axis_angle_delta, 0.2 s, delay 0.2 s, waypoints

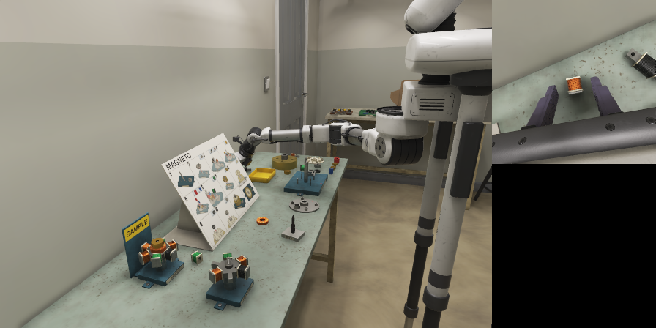R 918 -314 41, 56 -12 -82, -20 -98 0, 50. Base. Camera 295 989 551, 37 -87 -31, -92 -38 -4

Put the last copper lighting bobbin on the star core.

position: 0.2 0.0 -1.3; rotation: -0.14 -0.02 0.99 1.4
base: 0.0 0.0 0.0
